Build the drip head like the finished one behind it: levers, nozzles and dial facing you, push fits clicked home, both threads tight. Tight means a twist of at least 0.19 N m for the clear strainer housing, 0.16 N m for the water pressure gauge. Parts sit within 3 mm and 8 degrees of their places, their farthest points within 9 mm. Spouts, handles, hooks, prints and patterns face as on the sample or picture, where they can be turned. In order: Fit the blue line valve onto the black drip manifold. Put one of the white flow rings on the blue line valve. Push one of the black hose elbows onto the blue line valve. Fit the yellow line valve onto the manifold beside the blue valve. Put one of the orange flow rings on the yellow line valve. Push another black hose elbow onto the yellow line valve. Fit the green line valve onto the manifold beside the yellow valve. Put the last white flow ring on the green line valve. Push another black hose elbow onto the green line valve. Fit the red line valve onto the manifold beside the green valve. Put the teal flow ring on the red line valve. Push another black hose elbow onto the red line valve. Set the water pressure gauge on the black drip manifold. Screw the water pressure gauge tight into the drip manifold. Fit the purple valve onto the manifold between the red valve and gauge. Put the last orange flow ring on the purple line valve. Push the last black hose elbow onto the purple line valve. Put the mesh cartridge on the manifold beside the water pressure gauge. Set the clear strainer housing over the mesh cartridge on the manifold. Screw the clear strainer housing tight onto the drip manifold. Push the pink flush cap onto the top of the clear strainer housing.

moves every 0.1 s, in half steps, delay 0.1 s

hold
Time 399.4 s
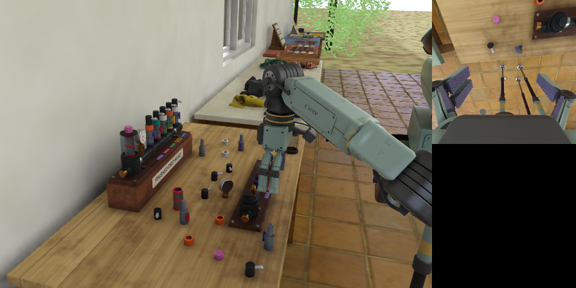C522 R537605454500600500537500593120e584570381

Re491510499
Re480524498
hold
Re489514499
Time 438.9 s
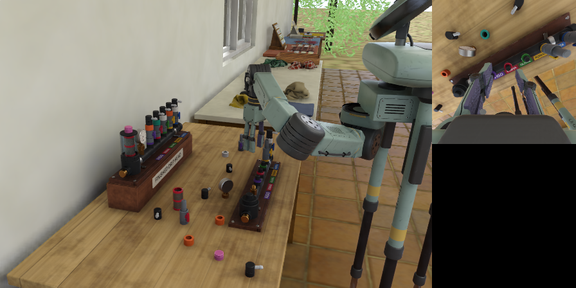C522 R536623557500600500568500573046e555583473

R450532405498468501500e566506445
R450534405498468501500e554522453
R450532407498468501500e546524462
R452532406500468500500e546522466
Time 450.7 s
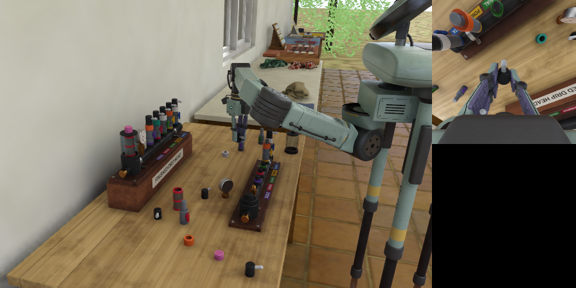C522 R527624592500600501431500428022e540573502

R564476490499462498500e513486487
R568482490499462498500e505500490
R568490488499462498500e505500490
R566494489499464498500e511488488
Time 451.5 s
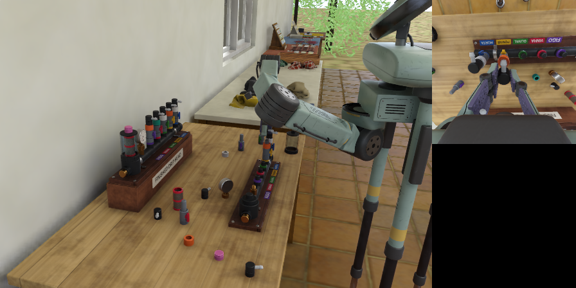C522 R552619587500600500472500404022e542572498

hold
hold
hold
R498508501
R498516501
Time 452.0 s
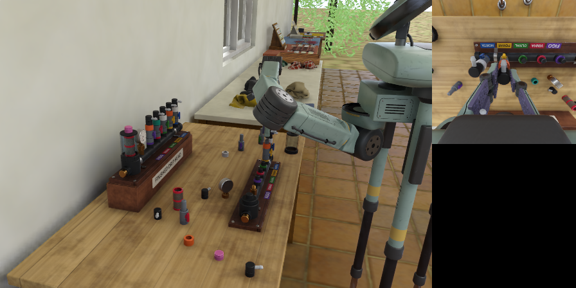C522 R552620587501600500472500404022e542573498

R498522501500502500500
R500524500
R500526500
R500528500
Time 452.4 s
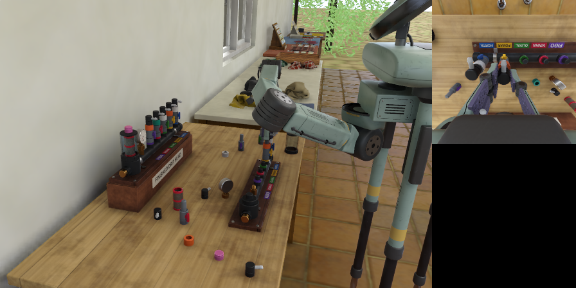C522 R552624587501600500472500404022e541574498

R498530501
R500528500
R500532500
hold
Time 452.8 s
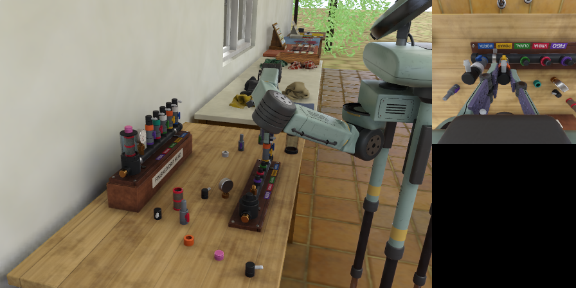C522 R552626587500600500472500404022e541575498

R498516501
R498500501
R498498501
R500496500
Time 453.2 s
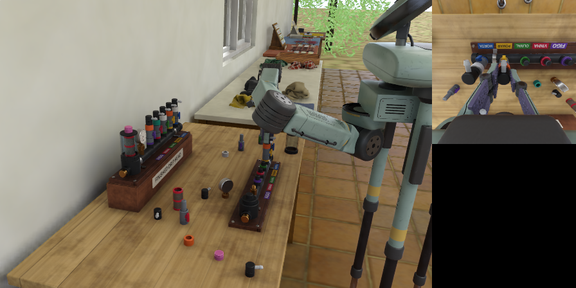C522 R552626587501600500472500404022e541575498

hold
hold
R500500500
hold
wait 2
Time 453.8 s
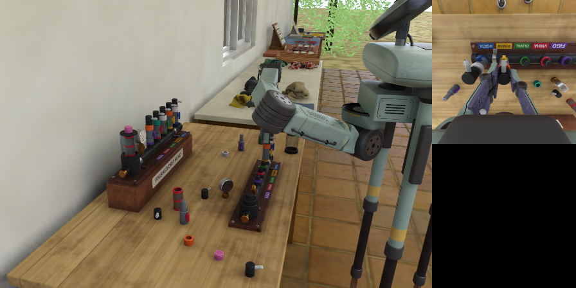C522 R552626587500600500472500404022e541575498

R500500500500500500510
R500500500500500500508
hold
hold
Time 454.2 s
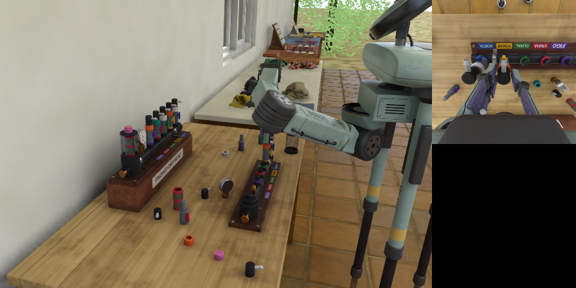C522 R552626587500600500472500404030e541575498

R500496500500500500504
R500482500
R499466504500498500500
R500448513500490500500
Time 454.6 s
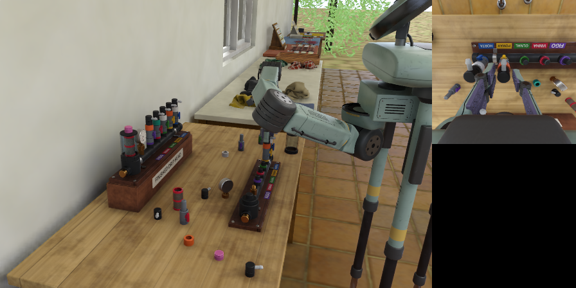C522 R552624587500600500472500404034e541574498

R502442531500482500500e497474537
R503452562500474500500e479486572
R507474590500470500500e477484596
R508494607498466501500e472494612
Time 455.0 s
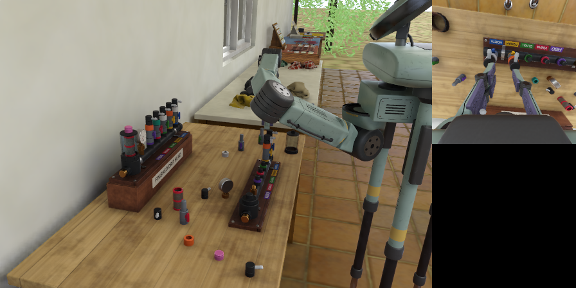C522 R553613599501600500489500401034e539569511

R508508609500466500500e476504613
R509518611500466500500e482510613
R507524611501466502500e486520612
R509524611503466501500e496516609
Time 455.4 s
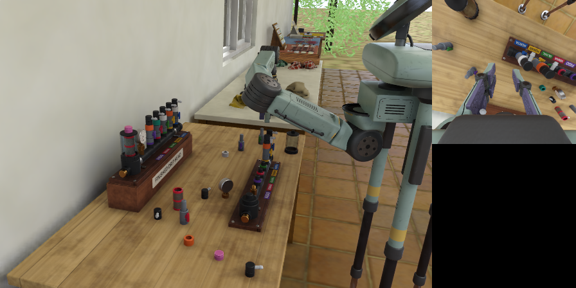C522 R555616622501600499513499401034e536571536

R508526609503466501500e506508601
R508526607503464501500
R506526609503464501500
R507528611503466501500
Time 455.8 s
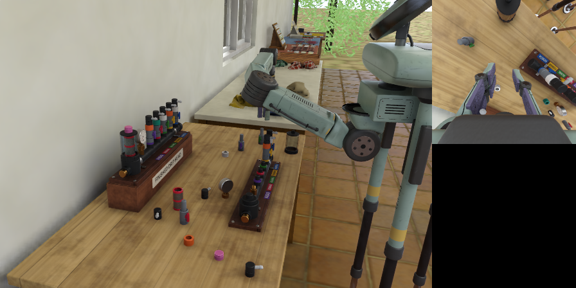C522 R556620642501600500535499406034e537572552

R507532611501466502500
R507536605501466502500
R506540597503468501500
R503542575503472501500
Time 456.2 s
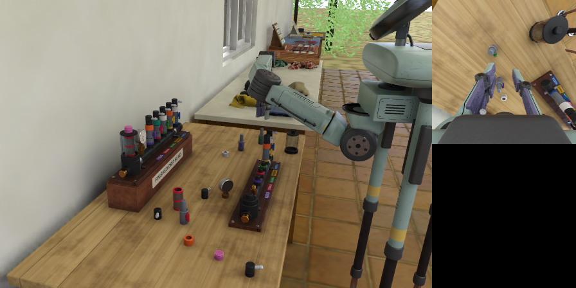C522 R558627664500600499556499417034e544574573

R502540550503480501500
R499528523503490501500
R501514508
R500506500
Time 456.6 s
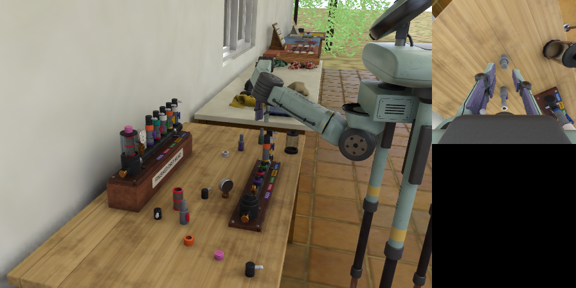C522 R559633673500600500566500425034e549578583

hold
hold
hold
R500508500500498500500
R500522500500496500500
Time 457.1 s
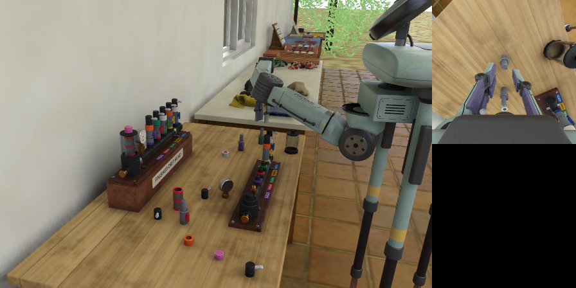C522 R559634673500600500566500425034e548578583

R499542498500492500500
R499556498500492500500
R500556500500494500500
R500550500500498500473
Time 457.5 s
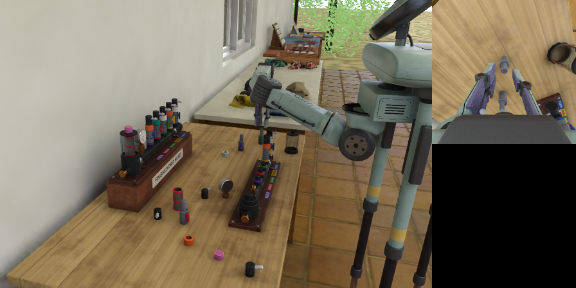C522 R559643673500600500569500428034e547583583

R500530500
R500516500
hold
hold
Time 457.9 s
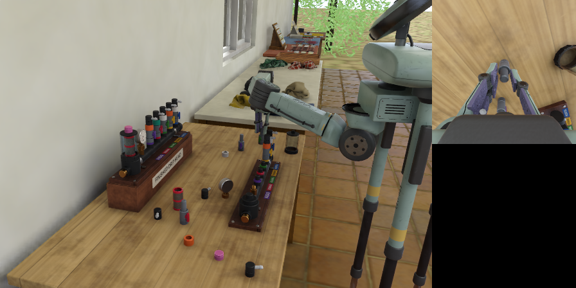C522 R559648673500600500570500428021e546585583

hold
hold
hold
R499488498500502500500
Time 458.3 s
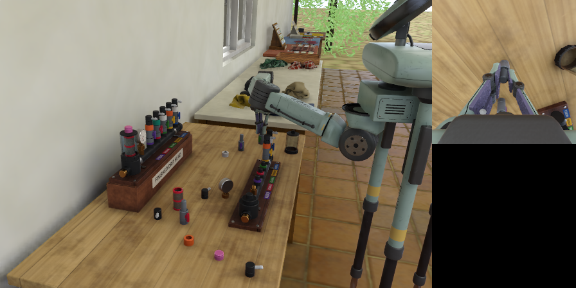C522 R559649673500600500570500428014e546585583

R500472494500504500500
R497456472500514500500
R495448445500526500500
R490446419499534498500e467474425
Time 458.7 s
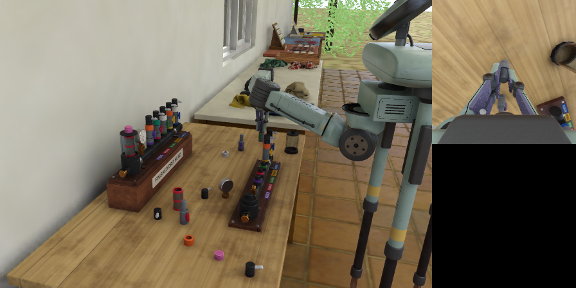C522 R558642669499600501564501424013e544580577

R490452404499538498500e464478411
R489456394499540498500e466480402
R488460392497540499500
R484464394497538499500
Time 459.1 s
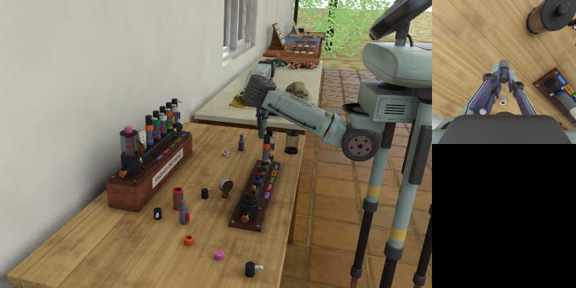C522 R556634652500600502545501411013e538577562

R482468394497538499500
R480468393497540499500
R476466394497540499500
R470466394498540501500e494512399
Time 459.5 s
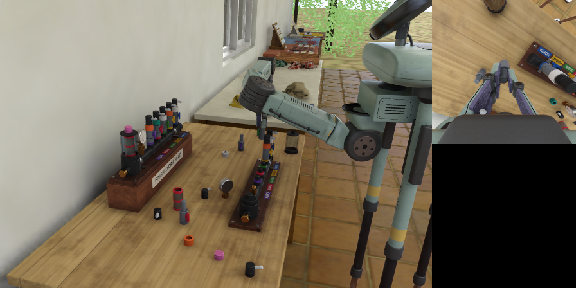C522 R553627630500600501519501402013e534574541

R464468398498540501500
R462468397497540499500
R462468397499540498500
R465470394499540498500
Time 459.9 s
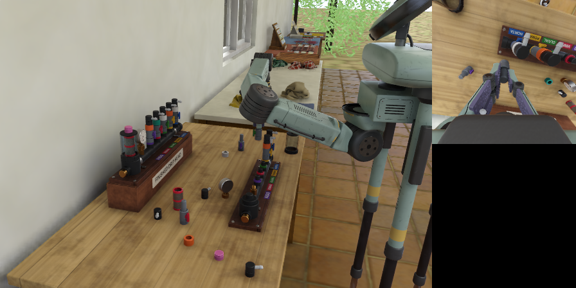C522 R546620609500600501490501400013e534577520

R471478394497540499500e530502398
R493490395498538501500e539496401
R516504396498538501500e550494395
R535526415500536500500e543510412
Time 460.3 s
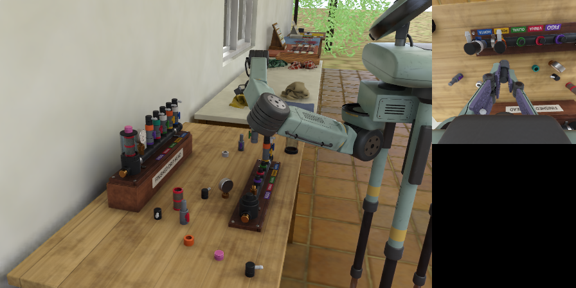C522 R541615584500600501460500409013e542578493

R540542441499532498500e536510436
R529544467499522498500e527502460
R514536485497518499500e513500481
R505520496499534498500e497514497
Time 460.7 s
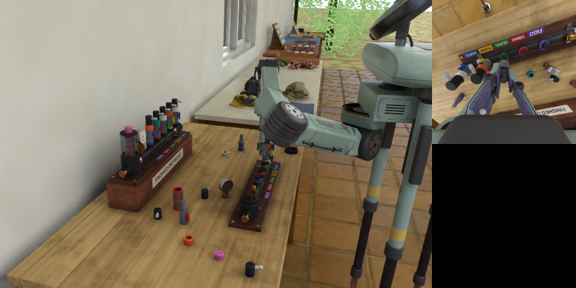C522 R547622573500600500443500418013e547579484

R501506502500558500500e489522504
R498500501500586500500e493512504
R500498500500604500500e498502501
R500500500500612500500e500498500
